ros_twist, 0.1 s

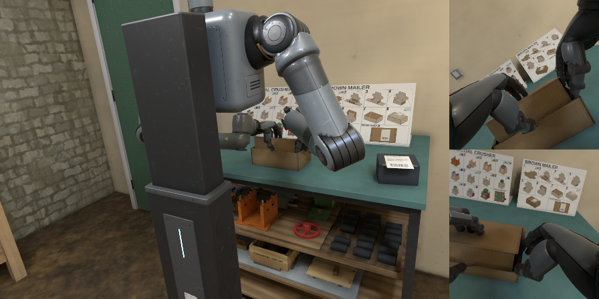R 447 -125 93, 8 44 -89, 97 -26 -4, 28, tips 17 23 123, 25 66 123, 6 69 125, -14 67 121. L 440 -13 113, 46 -12 -88, -88 4 -47, 53, tips 17 -13 124, 27 -81 125, 6 -84 125, -16 -83 121. Base. Camera -665 -506 482, 79 53 -30, 53 -84 -10

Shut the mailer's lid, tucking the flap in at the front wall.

right_twist: {linear: {x: -0.001, y: -0.014, z: 0.037}, angular: {x: 0.00, y: 0.00, z: 0.00}}
right_gripper: {position: 0.037}
right_thumb: {thumb_x: 0.000, thumb_y: 0.000, thumb_z: 0.000}
right_index: {index_x: 0.000, index_y: 0.000, index_z: 0.000}
right_middle: {middle_x: 0.000, middle_y: 0.000, middle_z: 0.000}
right_ring: {ring_x: 0.000, ring_y: 0.000, ring_z: 0.000}
left_twist: {linear: {x: -0.068, y: -0.002, z: -0.052}, angular: {x: 0.29, y: 0.57, z: 0.06}}
left_gripper: {position: 0.056}
left_thumb: {thumb_x: 0.000, thumb_y: 0.000, thumb_z: 0.000}
left_index: {index_x: 0.001, index_y: -0.011, index_z: 0.001}
left_middle: {middle_x: 0.000, middle_y: -0.011, middle_z: 0.001}
left_ring: {ring_x: 0.000, ring_y: 0.000, ring_z: 0.000}
cmd_vel: {linear: {x: 0.000, y: 0.000}, angular: {z: 0.00}}
